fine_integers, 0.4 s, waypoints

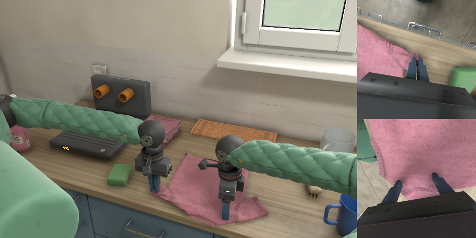R 656 -176 14, 0 0 -100, 98 18 0, 79. L 631 66 27, 0 0 -100, -6 100 0, 5. Camera -114 -372 744, 80 37 -47, 41 -91 -2
65638,-17623,1439,20157,24077,-12,7933,63129,6600,2700,890,-31391,26,463

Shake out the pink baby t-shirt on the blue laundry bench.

65627,-17656,1199,20146,24067,-2,7956,63006,7154,2469,821,-31387,10,600
